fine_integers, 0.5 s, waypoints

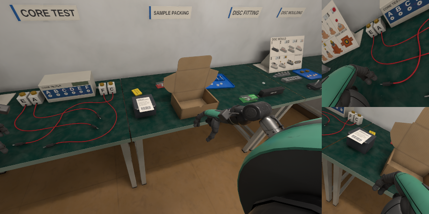R 331 -385 116, 3 26 -97, 99 -13 -1, 66, tips 15 6 124, 23 87 125, 6 87 125, -10 40 66, -22 39 60. L 649 309 109, -1 1 -100, -98 -22 1, 85, tips 15 3 124, 24 -97 126, 6 -97 125, -10 -40 66, -21 -39 59. Base. Head -29 38. Camera 107 -42 562, 65 -39 -66, -49 -87 4
33066,-38486,11623,-22189,-19408,-2888,6577,1497,644,12431,2346,8719,12521,591,8723,12516,-1012,3975,6604,-2162,3898,5974,64858,30910,10855,24477,-19614,-227,8502,1502,319,12422,2366,-9691,12564,584,-9675,12526,-1014,-4013,6625,-2106,-3883,5947,0,0,0,-5119,6568

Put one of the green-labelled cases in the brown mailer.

33065,-38489,11627,-22188,-19409,-2890,6582,1512,611,12431,2343,8678,12524,592,8769,12526,-1014,3979,6615,-2086,3900,6002,64881,30894,10818,24468,-19607,-193,8491,1517,345,12417,2371,-9646,12552,586,-9664,12525,-975,-4018,6629,-2075,-3882,5949,2217,-5113,-160,-5119,6568
